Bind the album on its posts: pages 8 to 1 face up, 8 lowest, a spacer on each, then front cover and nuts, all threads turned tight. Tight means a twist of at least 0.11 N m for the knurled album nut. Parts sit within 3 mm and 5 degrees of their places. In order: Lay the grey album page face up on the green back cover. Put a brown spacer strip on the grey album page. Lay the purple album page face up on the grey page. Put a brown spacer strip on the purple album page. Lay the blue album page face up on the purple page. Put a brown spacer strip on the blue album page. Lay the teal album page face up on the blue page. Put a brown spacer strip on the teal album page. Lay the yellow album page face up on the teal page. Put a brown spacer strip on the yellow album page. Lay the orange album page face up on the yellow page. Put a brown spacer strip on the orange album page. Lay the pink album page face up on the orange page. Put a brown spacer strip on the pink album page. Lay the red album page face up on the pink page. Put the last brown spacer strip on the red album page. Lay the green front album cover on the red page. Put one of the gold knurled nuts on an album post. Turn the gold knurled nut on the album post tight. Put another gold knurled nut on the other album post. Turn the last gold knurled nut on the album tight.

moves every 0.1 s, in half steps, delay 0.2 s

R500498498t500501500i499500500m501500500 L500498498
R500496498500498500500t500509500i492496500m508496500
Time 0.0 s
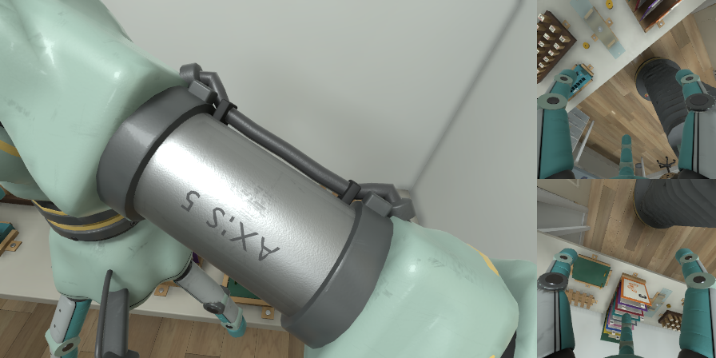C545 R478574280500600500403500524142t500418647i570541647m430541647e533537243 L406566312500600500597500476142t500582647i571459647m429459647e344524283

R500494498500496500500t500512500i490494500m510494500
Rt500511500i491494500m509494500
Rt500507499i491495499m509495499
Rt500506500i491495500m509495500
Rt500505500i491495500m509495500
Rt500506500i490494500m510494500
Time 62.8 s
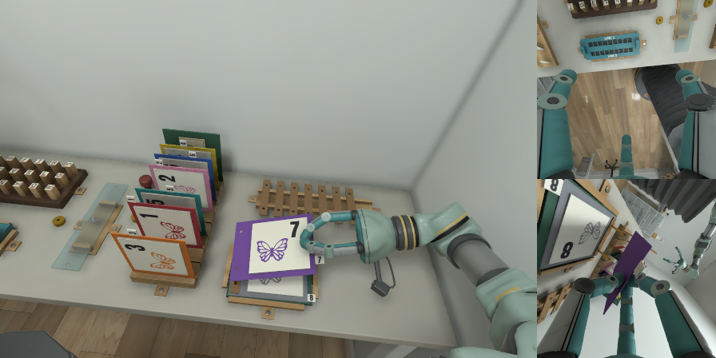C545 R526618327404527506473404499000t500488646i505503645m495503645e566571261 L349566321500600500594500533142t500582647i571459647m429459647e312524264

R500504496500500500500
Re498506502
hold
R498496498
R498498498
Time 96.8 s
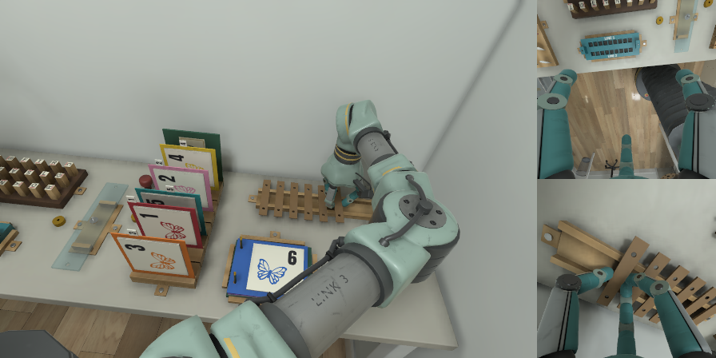C545 R549640373500600500400500507012t500470647i506503647m495503647e549575302 L349566322500600500594500533142t500582647i571459647m429459647e312524264

R429436441
R413454426
R402474416
R394488411
R392496409
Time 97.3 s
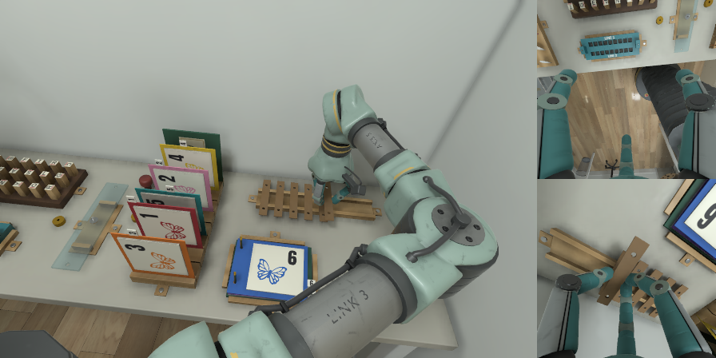C545 R536629363501600500400501507012t500470647i506503647m495502648e555571294 L349566321500600500594500533142t500582647i571459647m429459647e312524264

R390500407
R392500407500500502500
R390500407
R392498407
R394500409
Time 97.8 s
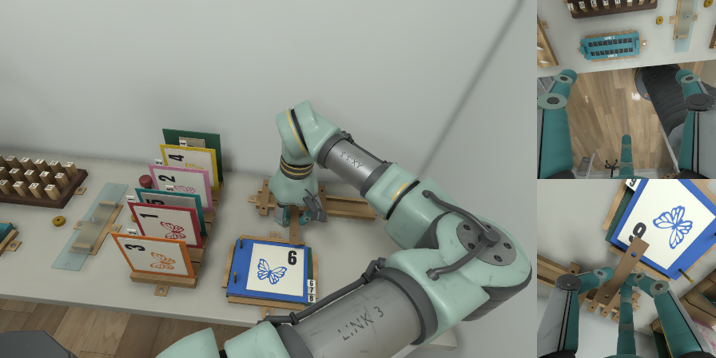C545 R514629346501600501400501507012t500470647i506503647m495502648e558570289 L349566322500600500594500533142t500582647i571459647m429459647e312524264

R404504418
R417506432
R440506451e487506527
R463506468
hold
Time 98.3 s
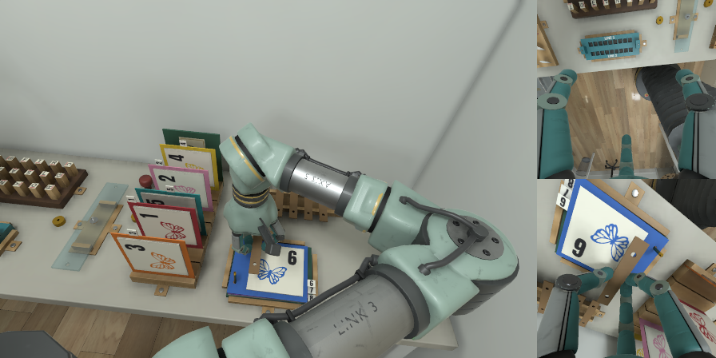C545 R496630331500600500400500507012t500470647i506503647m495502648e556571293 L349566322500600500594500533142t500582647i571459647m429459647e312524264

hold
hold
hold
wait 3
R498496496500502500500
hold
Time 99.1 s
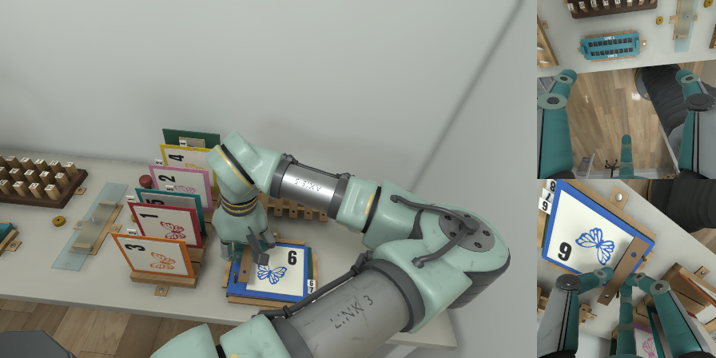C545 R494631329500600500400500507012t500470647i506503647m495502648e555571294 L349566322500600500594500533142t500582647i571459647m429459647e312524264

hold
hold
R492498498
R484498501
R474498501
R470500501500502500500
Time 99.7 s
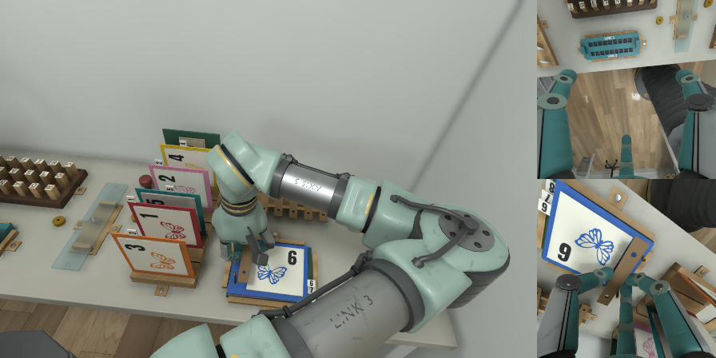C545 R494631329500600500400500508012t500470647i506503647m495502648e555571294 L349566322500600500594500533142t500582647i571459647m429459647e312524264

R476504501
R486508499
R494510498
R498514496
R498520498
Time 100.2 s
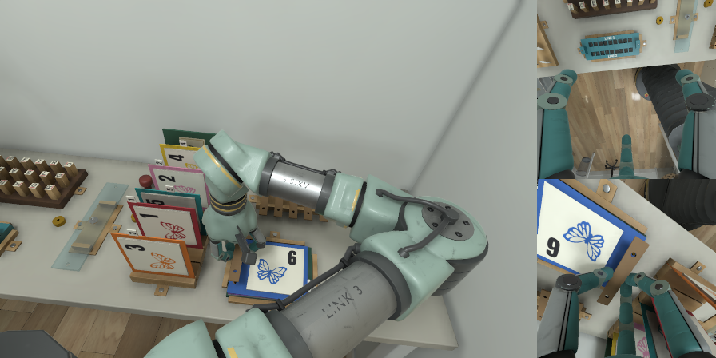C545 R490632330500600500400500509012t500470647i506503647m495502648e553573298 L349566322500600500594500533142t500582647i571459647m429459647e312524264

R498528498
R498532498
R500532498
R500522496
hold
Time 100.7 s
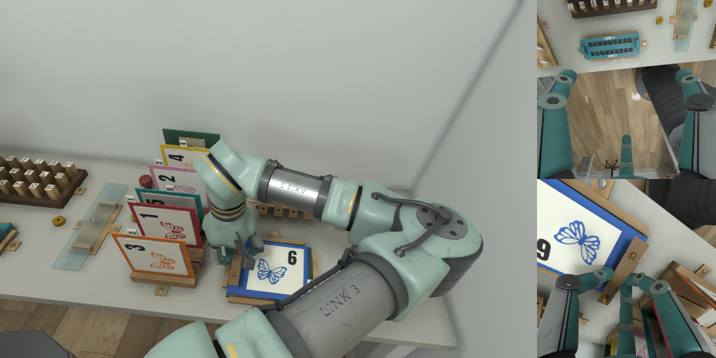C545 R489637330500600500400500509012t500470647i506502647m495502648e552575298 L349566322500600500594500533142t500582647i571459647m429459647e312524264

hold
hold
hold
Rt500496500i502502500m498502500
hold
Rt500496500
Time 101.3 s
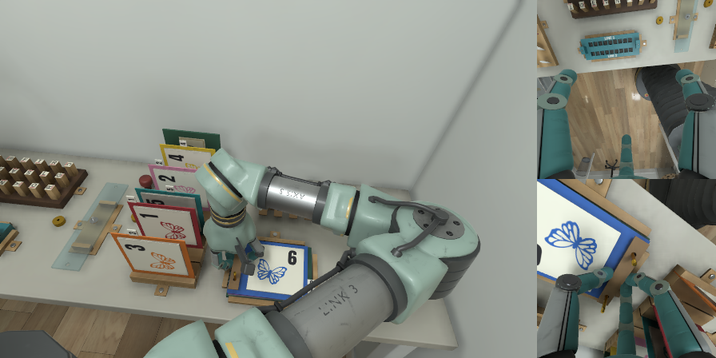C545 R489640329500600500400500509012t500470647i506503647m495502648e552575298 L349566322500600500594500533142t500582647i571459647m429459647e312524264

Rt500497500i502502500m498501500
Rm498501500
Rm498501500
Rm498501500
Rm498501500
Rm498501500
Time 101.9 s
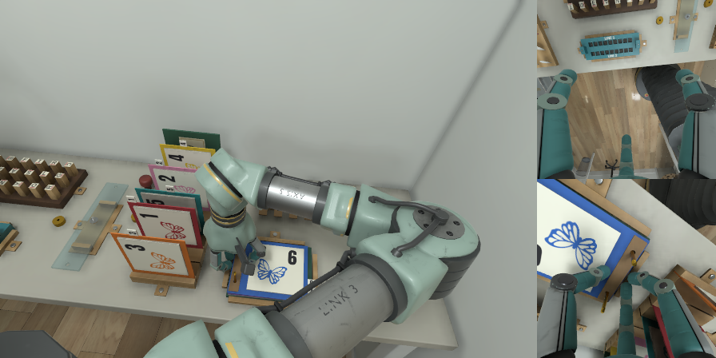C545 R489640329500600500400500509023t500465647i510506647m490506647e552575298 L349566322500600500594500533142t500582647i571459647m429459647e312524264

Rm499501500
Rt500501500m500500499
Rt500500501
Rt500499500
Rt500499500
hold
R500494498t500505500i505503500m496503500
R500478498500496500500t500512500
R500456500500492500500t500512500
R498426500500484500500t500513500
R500404502500476500500t500502499i496498498m503498498
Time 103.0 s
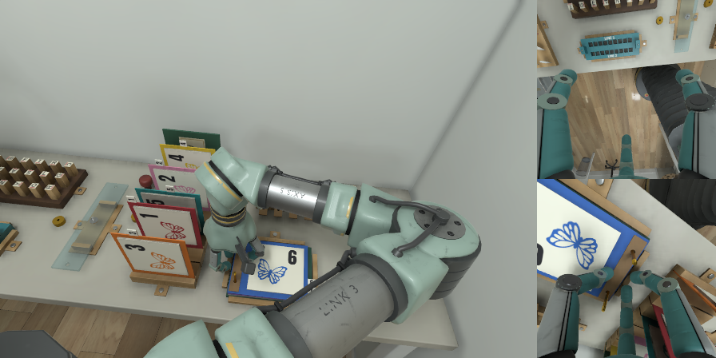C545 R490638330500600500400500507022t500475647i514508647m487508646e552574298 L349566322500600500594500533142t500582647i571459647m429459647e312524264

R500398504500464500500t500506496i488493493m511493494
R502404506500456500500t500503499i498499499m502499499
R502412510500450500500t500508499i496497498m504497498
R504416510500448500500t500511497i492495495m508495495
R505418512500448500500t500511495i489494493m511494493
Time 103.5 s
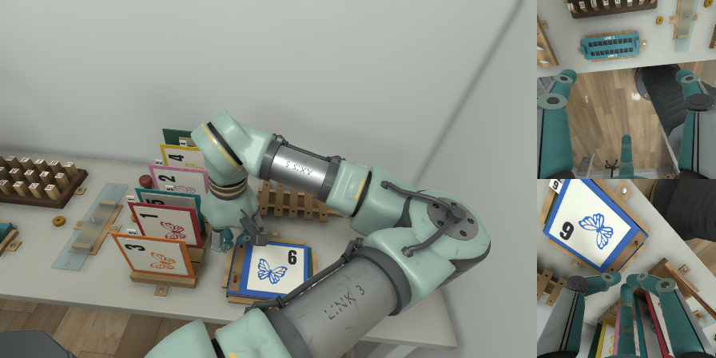C545 R490619331500600500402500481005t500486645i508504644m492504643e552570299 L349566321500600500594500533142t500582647i571459647m429459647e312524264

R504418510500448498500t500495503i508505504m492505504
R502420510502448498500
R500422510502446498500
R491430512500446500500
R481442513500446500500e475470529
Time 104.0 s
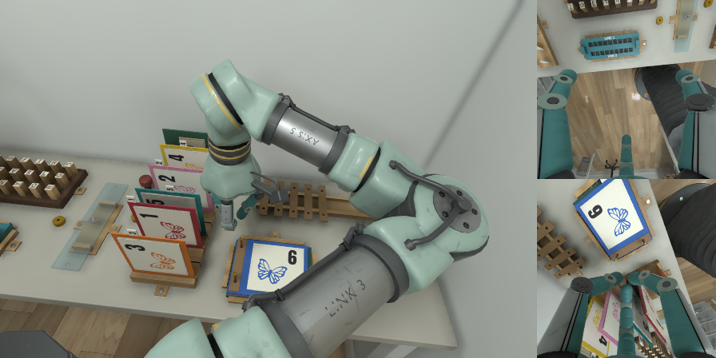C545 R491605333500600500413500451015t500484647i513507646m487507646e550566301 L349566322500600500594500533142t500582647i571459647m429459647e312524264

R463458516500448500500
R449472516500448500500
R435484517500448500500
R429494517500448500500
R423498517500448500500
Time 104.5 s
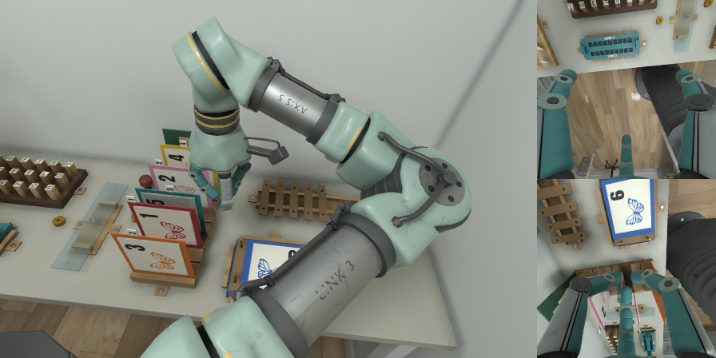C545 R484597337500600500435500424017t500483647i514508647m486508646e544561309 L349566322500600500594500533142t500582647i571459647m429459647e312524264

R423500517502448500500
R421500517502448500500
R423500517502448500500
R421498517500448500500
R425500517500450500500
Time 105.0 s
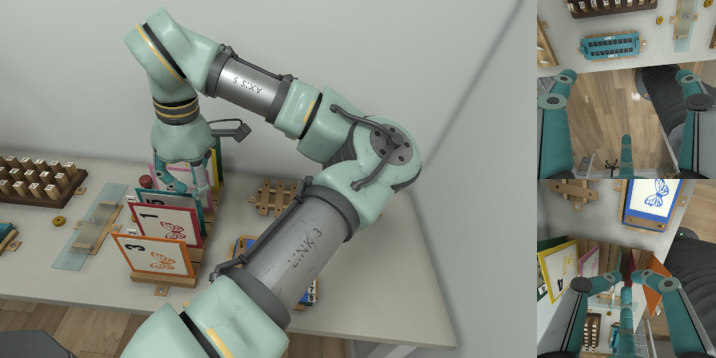C545 R468597342500600500469500405017t500483647i514508647m486508646e533559319 L349566322500600500594500533142t500582647i571459647m429459647e312524264

R438502513500460500500
R458506508500472500500
R478506503500484500500
hold
hold
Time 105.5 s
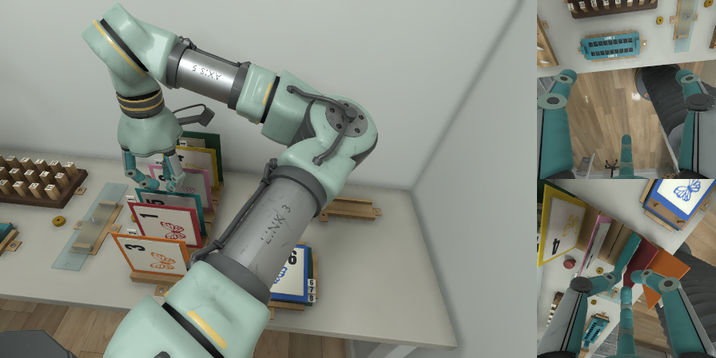C545 R458598344500600500490500400017t500483647i514508647m486508646e524557326 L349566322500600500594500533142t500582647i571459647m429459647e312524264

hold
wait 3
R500506498
R500516498
R500530498
R500538496
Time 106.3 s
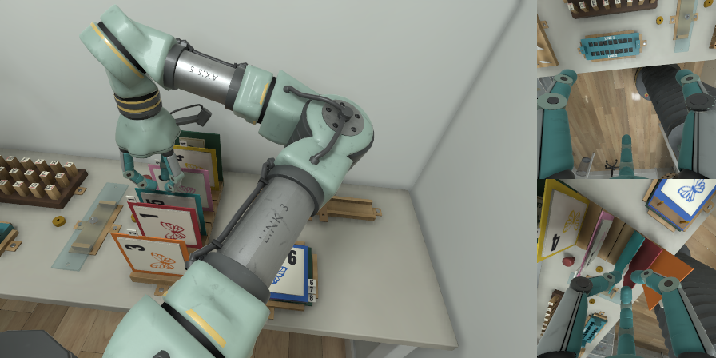C545 R458599344500600500492500400017t500483647i514508647m486508646e524558326 L349566321500600500594500533142t500582647i571459647m429459647e312524264

R498542496
R498542496
R498534498
R500526498
hold
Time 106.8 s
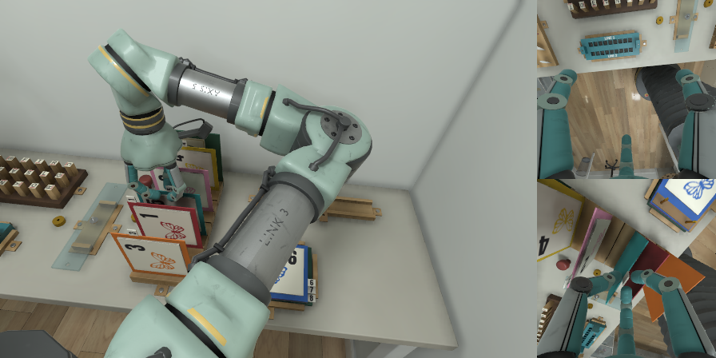C545 R458607344500600500492500400017t500483647i514508647m486508646e524563326 L349566322500600500594500533142t500582647i571459647m429459647e312524264

R500506498
hold
hold
hold
Rt500505500i496498500m503498500
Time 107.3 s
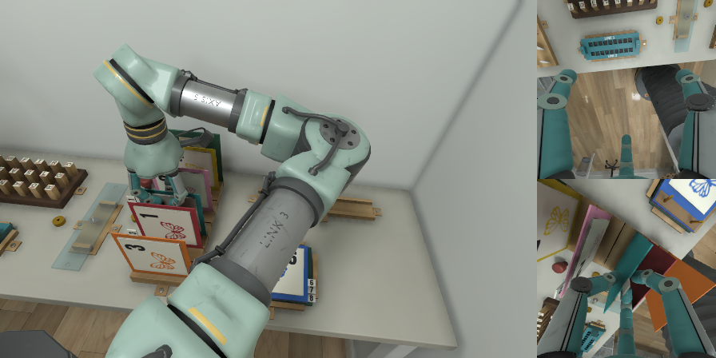C545 R458610344500600500492500400017t500483647i514508647m486508646e524564326 L349566321500600500594500533142t500582647i571459647m429459647e312524264

Rt500506500i495498500m504498500
Rt500506500i495498500m504498500
Rt500501500i495497500m504498500
Rt500500499i495497499m501500500
Ri494496499
Rt500507497i493495496m507496497
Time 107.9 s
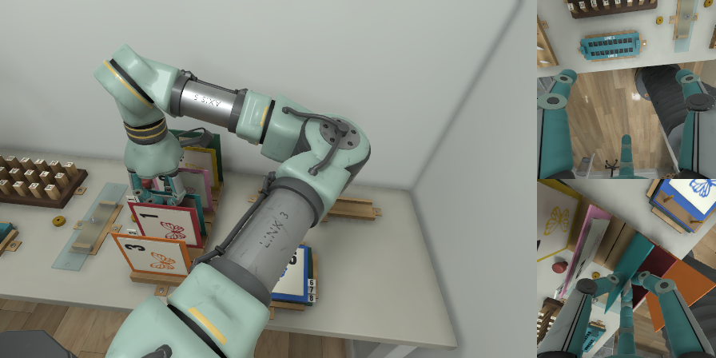C545 R458610344500600500492500400008t500487648i510506648m489506647e524564326 L349566322500600500594500533142t500582647i571459647m429459647e312524264

Rt500518491i481488486m520488487
Rt500527483i471482473m530482475
Rt500529480i468480468m530481472
R500494496i469480469
R500480496m528482473
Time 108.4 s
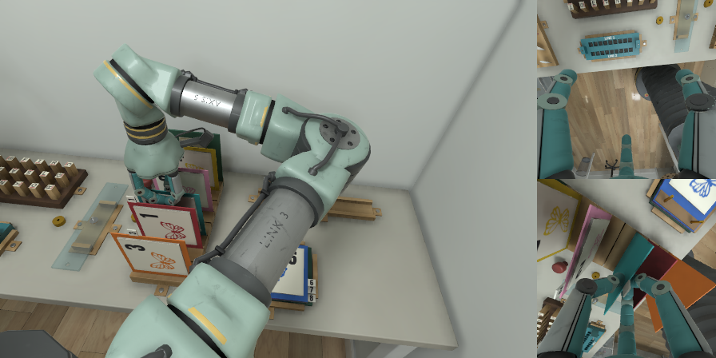C545 R458610344500600500492500400000t500490646i505504646m495504645e524564326 L349566322500600500594500533142t500582647i571459647m429459647e312524264

R500460496
R504432496500500502500
R514412495502500504500
R550416494503500514500
R590434490501500524500i470480470m529482472
R626456489501500532500
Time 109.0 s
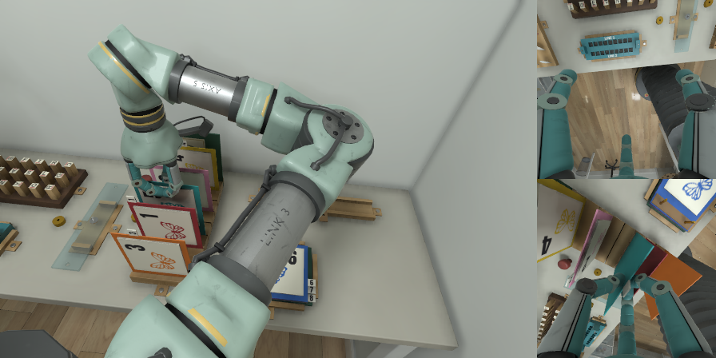C545 R460599344498600500492500400000t500490646i505504646m495505645e526558324 L349566321500600500594500533142t500582647i571459647m429459647e312524264

R644470488502500536500
R650476487504500538500
R650478485504500540500
R650480485504500540500
R646482486502502538500
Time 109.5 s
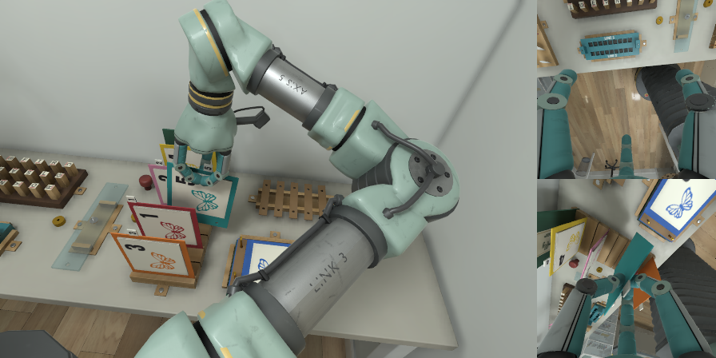C545 R486592342474597502492500400000t500490646i505504646m495505645e551563300 L349566321500600500594500533142t500582647i571459647m429459647e312524264

R628488488494510536500
R604494489485518533500
R574502493475524529500
R550506494471528525500
R536510494467528523500
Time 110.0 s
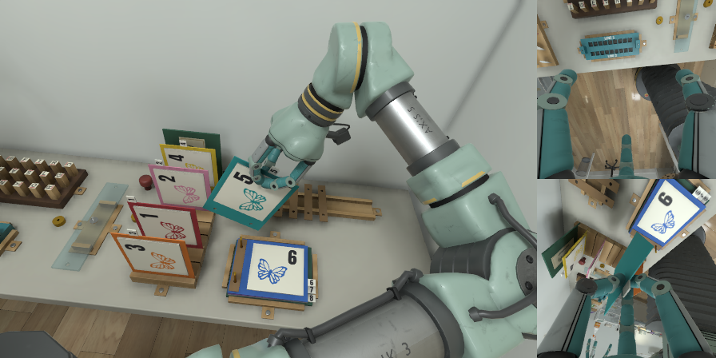C545 R509590340452588500485492401000t500490646i505504646m495505645e562565280 L349566321500600500594500533142t500582647i571459647m429459647e312524264

R532510493465530522500
R530512493465530522500
R530512493465530522500
R528512495465530522500
R530512495465530522500
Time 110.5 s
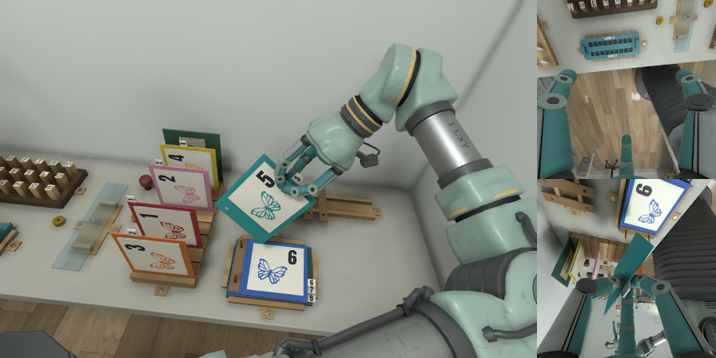C545 R515592339439579493471469409000t500490646i505504646m495505645e563566276 L349566322500600500594500533142t500582647i571459647m429459647e312524264

R528512495465530522500
R528514493465530522500
R526516491465530522500
R523520487465530522500
R519526483465530522500e505510486
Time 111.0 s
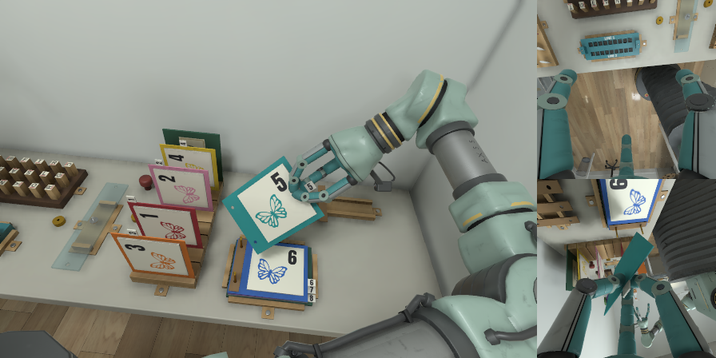C545 R520595338426566489461444427000t500490646i505504646m495505645e563566275 L349566322500600500594500533142t500582647i571459647m429459647e312524264

R517532481465530522500
R513538477465530524500
R509542474465530524500
R507546472465530522500
R507548470465530522500
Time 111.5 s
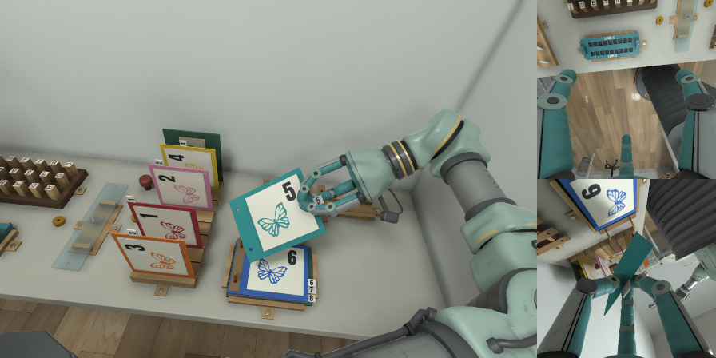C545 R523601336415552491459423451000t500490646i505504646m495505645e565568270 L349566322500600500594500533142t500582647i571459647m429459647e312524264

R505548470465530522500
R505548470465530522500e505508476 Le500500504
R505548470465530522500
R505548472465530522500
R505552472469526519500
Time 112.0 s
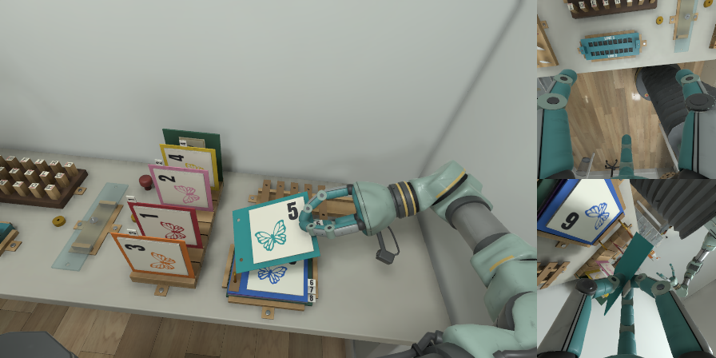C545 R524610330407537498465409479000t500490646i505504646m495505645e566568264 L349566321500600500594500533142t500582647i571459647m429459647e312524264

R503552476475522515500
R501542484484514509500
R500530490490508504500
hold
Ri470480471
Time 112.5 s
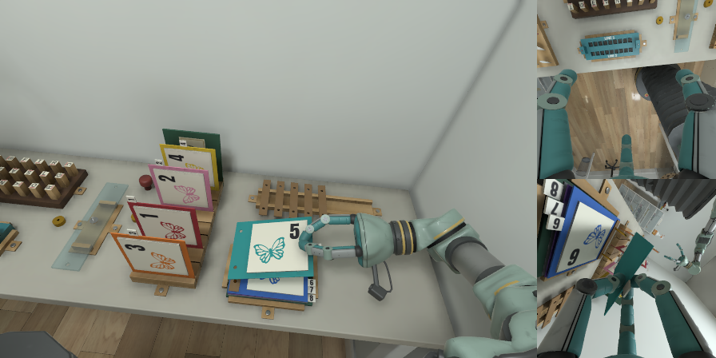C545 R525620327404526507474404501000t500490646i505504646m495505645e566569263 L349566321500600500594500533142t500582647i571459647m429459647e312524264

hold
hold
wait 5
R498500498
R498502496
R498508496
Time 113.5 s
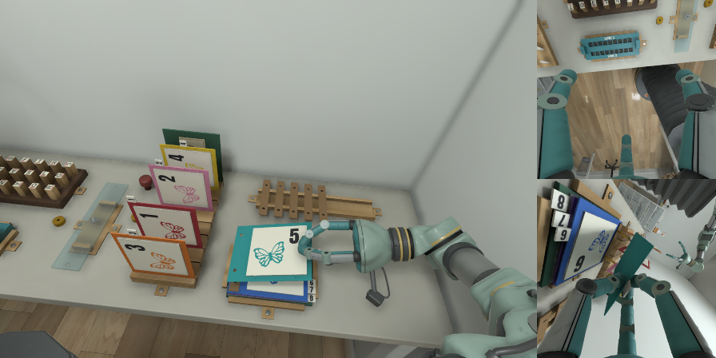C545 R525622326404526508474403502000t500490646i505504646m495505645e566569263 L349566322500600500594500533142t500582647i571459647m429459647e312524264

R500510496
R500512498
R500512498
R500512498
R500514498
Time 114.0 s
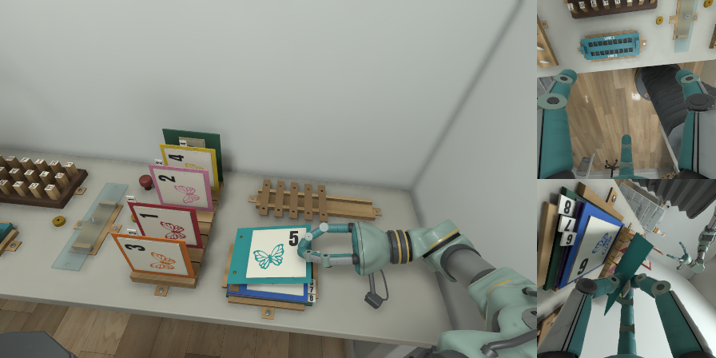C545 R525624326404526508474403502000t500490646i505504646m495505645e566569265 L349566322500600500594500533142t500582647i571459647m429459647e312524264

R500522498
R500528496
R500528496t500529480i469481470
R500524496
R500516498
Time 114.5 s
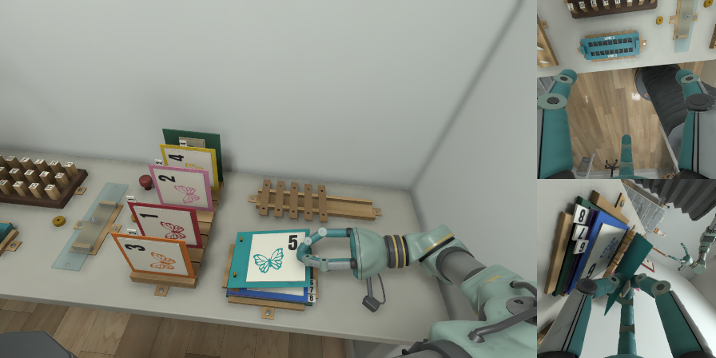C545 R525629326404526508474403502000t500490646i505505646m495505645e565570268 L349566322500600500594500533142t500582647i571459647m429459647e312524264

hold
hold
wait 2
Rt500497497i504500501m497500502
Rt500490497
Rt500490497
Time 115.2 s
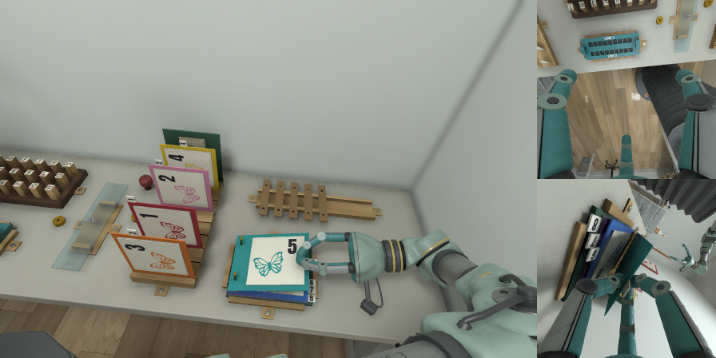C545 R525631326404526508474403502000t500490646i505505646m495505645e565571270 L349566321500600500594500533142t500582647i571459647m429459647e312524264

Rt500490497m498500501
Rt500483501
Rt500486503
Rt500492503
Rt500499502
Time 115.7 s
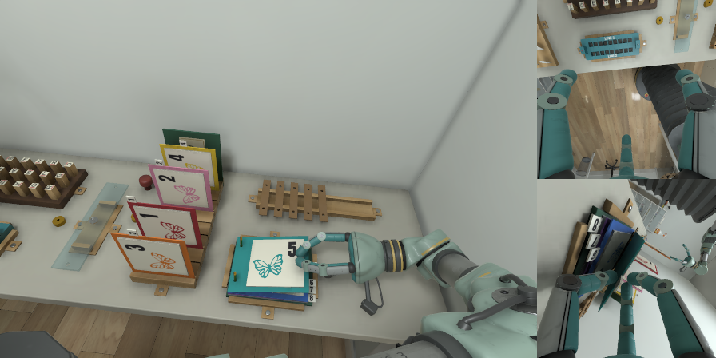C545 R525631326404526508474403502017t500470643i509505647m492505647e565571270 L349566322500600500594500533142t500582647i571459647m429459647e312524264

hold
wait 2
R508496498500500492500
R518496495499500484500
R532496495499500470500
R542494494498500460500e506486460
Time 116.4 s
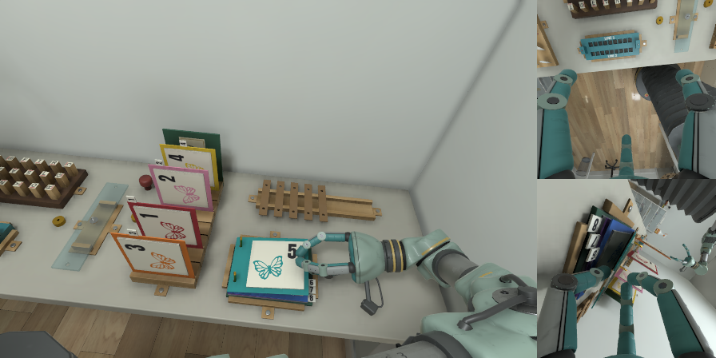C545 R526631326405529508471404503020t500466646i509505647m492505647e565570269 L349566322500600500594500533142t500582647i571459647m429459647e312524264

R540488500498500452500e510486458
R534480509498500448500
R519470521498500446500
R507464532498502446500
R502466548498502446500t500499500
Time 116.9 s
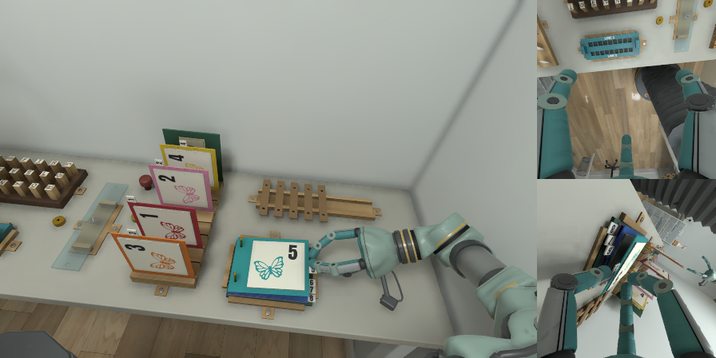C545 R533630326415553507447415504020t500466646i509505647m492505647e566567261 L349566321500600500594500533142t500582647i571459647m429459647e312524264

R501474562498502446500t500498500
R503484580496502446500
R504496592496500448500
R506502600496500448500
R507506604498500448500
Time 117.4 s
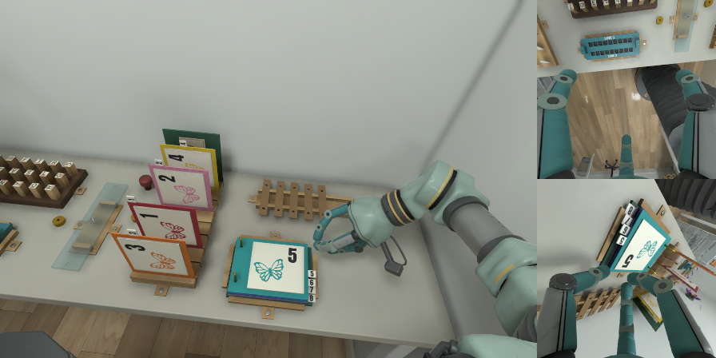C545 R535627337440580505420440507021t500465646i509505647m492505647e565564267 L349566321500600500594500533142t500582647i571459647m429459647e312524264

R507508606498502446500
R507508604498502446500
R505510604498502446500
R507510604498500446500
R504516594498500452500
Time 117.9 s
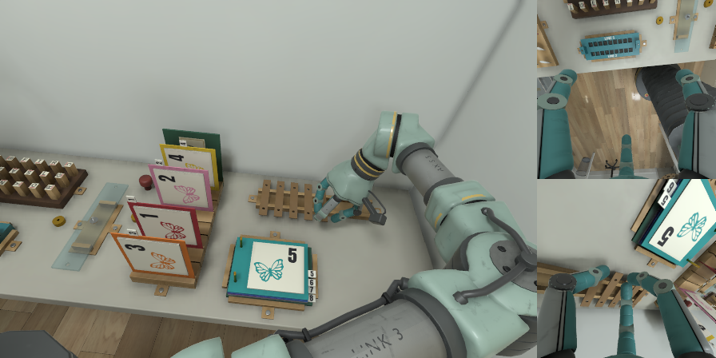C545 R538630360474597502404474508021t500464646i509505647m492505647e558569288 L349566322500600500594500533142t500582647i571459647m429459647e312524264

R503522578498500458500
R502524550499500472500
R501522526
hold
hold
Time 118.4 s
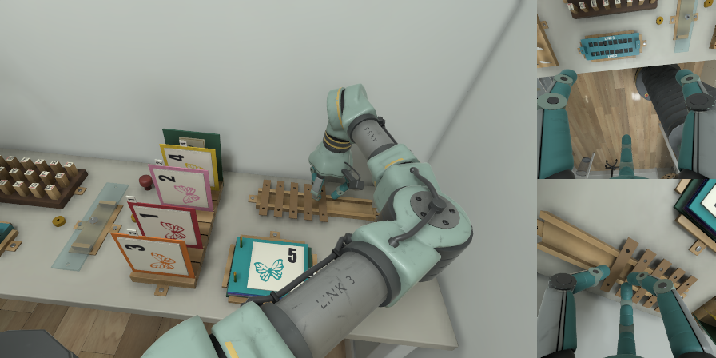C545 R540634374499600500400499508021t500464646i509505647m492505647e549573304 L349566322500600500594500533142t500582647i571459647m429459647e312524264

R500500496
hold
hold
hold
hold
R500504496
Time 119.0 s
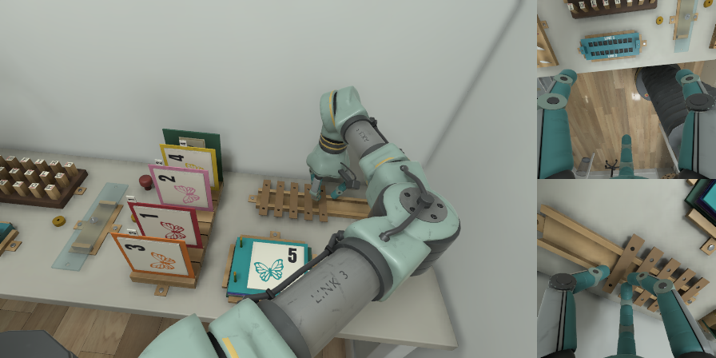C545 R540635374500600500400500508021t500464646i509505647m492505647e548574304 L349566322500600500594500533142t500582647i571459647m429459647e312524264

R500512496
R500520496
R498524498500498500500
R498524498
R498522498
R498520496
